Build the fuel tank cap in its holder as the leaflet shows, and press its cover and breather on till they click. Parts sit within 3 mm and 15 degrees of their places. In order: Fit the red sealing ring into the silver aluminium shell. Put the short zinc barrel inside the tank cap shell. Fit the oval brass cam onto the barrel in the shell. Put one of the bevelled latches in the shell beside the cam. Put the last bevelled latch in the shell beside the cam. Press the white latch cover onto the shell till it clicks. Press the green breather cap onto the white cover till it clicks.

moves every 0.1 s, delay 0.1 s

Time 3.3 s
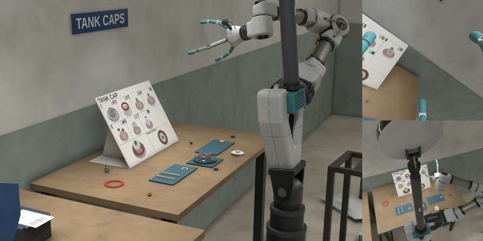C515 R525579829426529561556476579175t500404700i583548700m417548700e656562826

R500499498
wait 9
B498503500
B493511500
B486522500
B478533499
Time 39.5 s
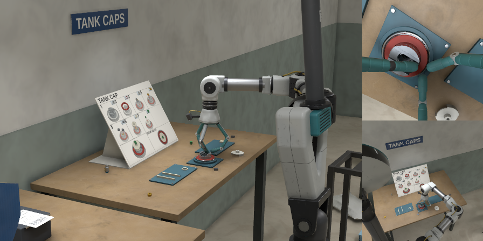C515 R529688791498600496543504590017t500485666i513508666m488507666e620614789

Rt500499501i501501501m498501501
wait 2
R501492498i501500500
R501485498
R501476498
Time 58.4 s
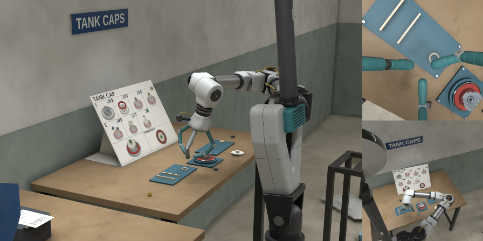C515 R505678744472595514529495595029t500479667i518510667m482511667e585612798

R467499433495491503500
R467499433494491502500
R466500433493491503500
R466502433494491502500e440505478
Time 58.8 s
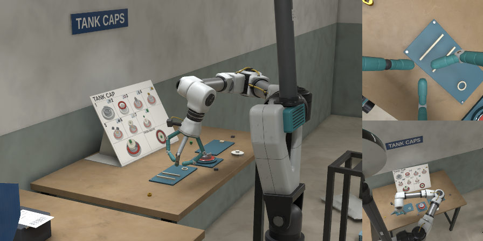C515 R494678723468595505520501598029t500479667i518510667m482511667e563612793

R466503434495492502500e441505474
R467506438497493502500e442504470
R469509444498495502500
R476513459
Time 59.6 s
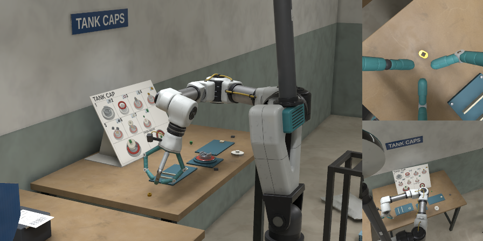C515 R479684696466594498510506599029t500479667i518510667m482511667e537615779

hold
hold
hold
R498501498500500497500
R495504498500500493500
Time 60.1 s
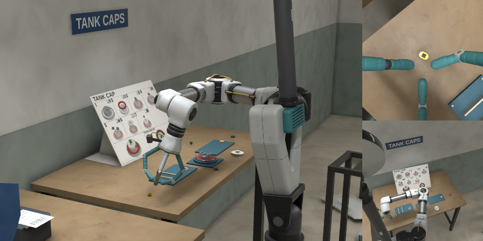C515 R479684696466594498510506599029t500479667i518510667m482511667e537616779

R491508498500501487500
R488511498501501482500
R487512497501502479500
R488513497501502479500
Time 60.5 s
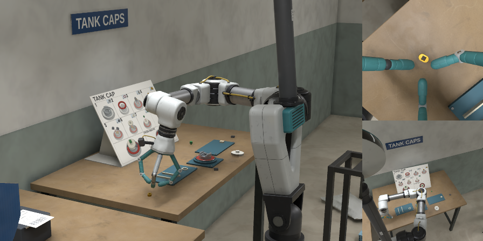C515 R477688696482598499512503599029t500479667i518510667m482511667e531617774

R491513497501501482500
R494513498501501487500
R496513498
R499512498
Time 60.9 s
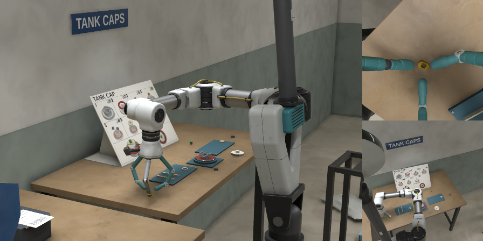C515 R475692695499600500514500599029t500479667i518510667m482511667e526619768

R500509499500500499500
hold
hold
hold
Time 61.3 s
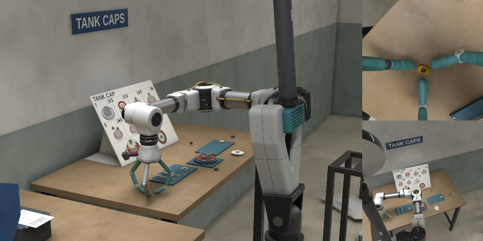C515 R475695695500600500514500599029t500479667i518510667m482511667e525621768

hold
Rt500502500i498499500m502499500
Rt500504500i496498500m504498500
Rt500504500i496498500m504498500
Rt500504500i496498500m504498500
Rt500504500i496498500m504498500
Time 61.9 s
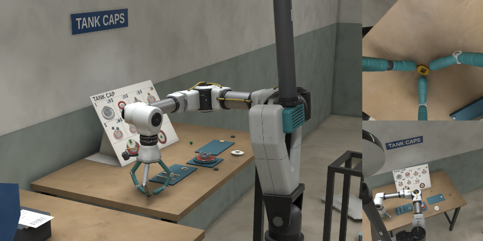C515 R475695695500600500514500599021t500483667i515508667m485509667e525621768

Rt500504500i496497500m504498500
Rt500504500i496497500m504497500
Rt500504500i500499500m500499500
Rt500501499i497499498m502499498
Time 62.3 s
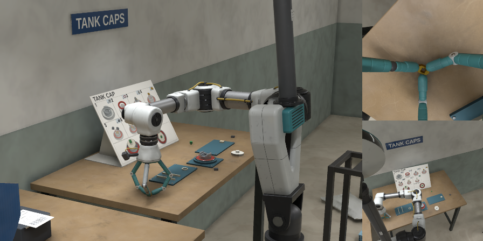C515 R475695695500600500514500599012t500488667i511506668m489506668e525621768

Rt500502498i494498497m505497497
Ri494498497
Rm506498497
Ri495498497m505498497
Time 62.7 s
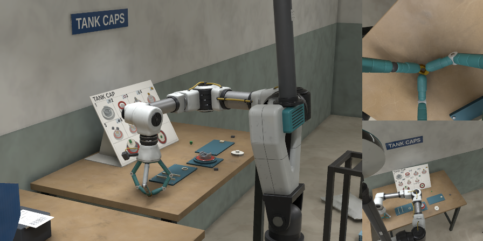C515 R475695695500600500514500599011t500489666i511506667m488506667e525621768

Rt500502499
hold
hold
R500490499
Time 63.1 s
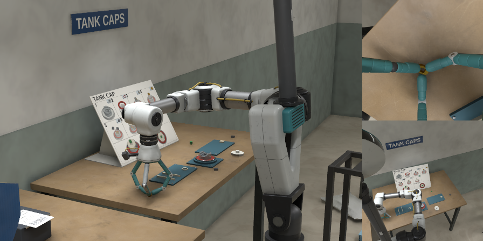C515 R475695695500600500514500599011t500489666i511506667m488506667e525621768

R502480501500500501500
R507467509500501504500
R515461520500502507500
R526463536501504512500
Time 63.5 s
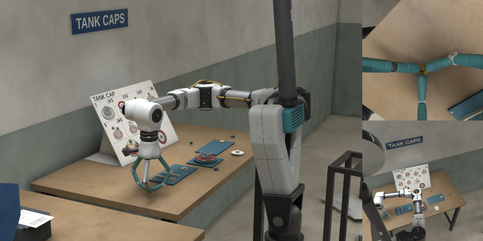C515 R476689697498600500514500599011t500489666i510506667m489506667e528617771

R534470549501506516500t500502499i497498498m503498499
R540479558503508519500
R542486561504508519500
R543493562505508515500e587494541
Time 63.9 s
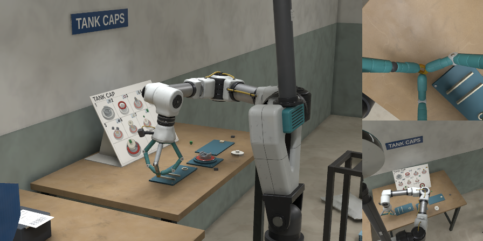C515 R484679713481598502520502598011t500489666i510506667m489506667e550613787

R541496562506509511500
R540498563506509505500
R539498563505509501500
R538499563504509497500
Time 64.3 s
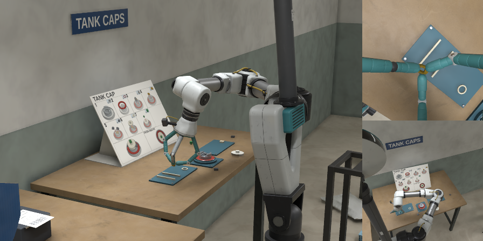C515 R496678733469595510529500596011t500489666i510506667m489506667e576612797

R538499564502509494500i498497498
R537499564499509489500
R536499565495509486500t500503498e560500500
R535499566492509483500i497497499e550499498
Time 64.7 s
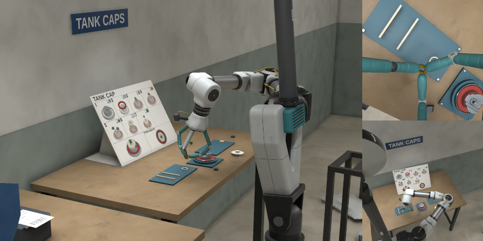C515 R509678754477596513538496592011t500488666i511505667m489505667e597612799

R535501566490508483500
R533503562490507485500m503497498
R530507555491505488500
R523510541
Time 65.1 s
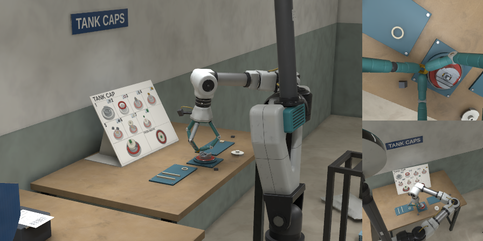C515 R520679775495600504545499589011t500489666i511505668m489505667e609613798

R515512526497502496500
R508509512t500502499i498499499m501498499
hold
hold
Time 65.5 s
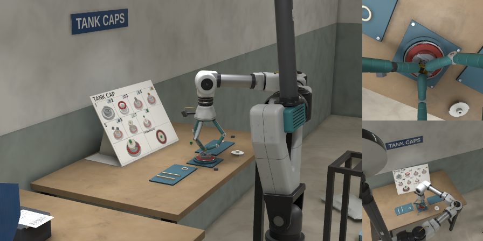C515 R526683783500600500547500588011t500489666i511505668m489505667e613614797

hold
hold
R500499499500501500500
R500500499500503500500
R501500500500506500500
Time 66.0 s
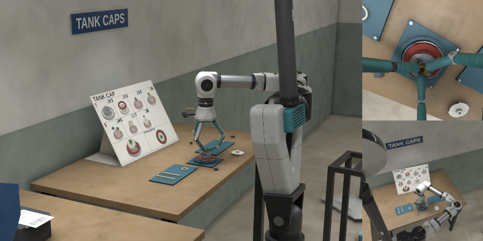C515 R526683784500600500548500588011t500489666i511505668m488505667e613614797

R501501500500508500500
R501502500500508500500
R500503499500506500500
R500503499
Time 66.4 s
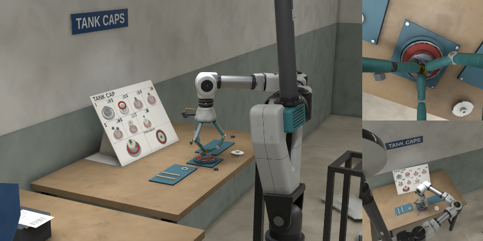C515 R526684784500600500555500583011t500489666i511505668m488505667e613614797

R500504499501502500500
R500504499
hold
hold
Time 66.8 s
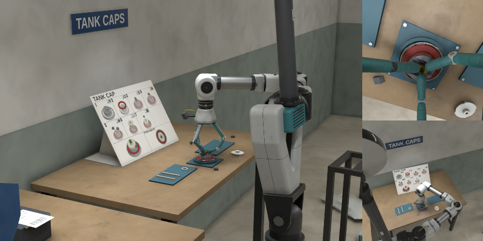C515 R526686784500600500557500582011t500489666i511505668m488505667e613614797

hold
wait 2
Rm502500500
Rt500501500i499500500m501500500
Rt500499500i501500500m499500500
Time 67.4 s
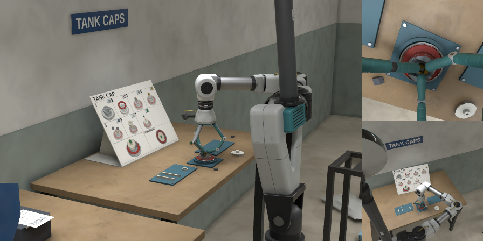C515 R526686784500600500557500582011t500489666i511505668m488505668e613614797

Rt500498500i501501500m499500500
Rt500497500i502501500m498501500
Rt500495501i505503500m496503500
Rt500497501
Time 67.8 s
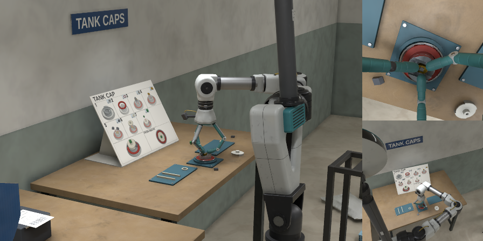C515 R526686784500600500557500582017t500485666i513506668m486506668e613614797

hold
Ri501501500
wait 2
R501491498t500496500i503502500m497502500
R501484497500499501500t500495500m497503500
